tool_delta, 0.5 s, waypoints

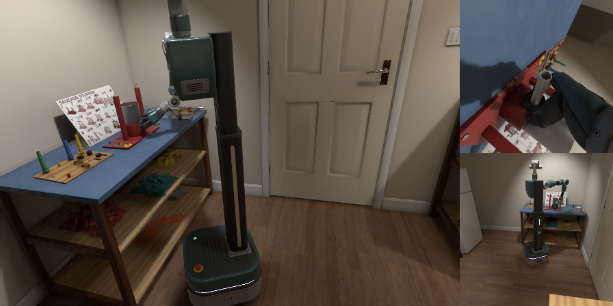R -541 507 1557, -84 40 36, -29 23 -93, 56, tips 15 12 124, 24 82 126, 6 82 125, -10 41 62, -22 40 56. Base. Camera 1349, -3 43 90, 100 7 0

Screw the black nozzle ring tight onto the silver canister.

R499502499533500428501t500499500i500500500r500500504l500500502 B500500500
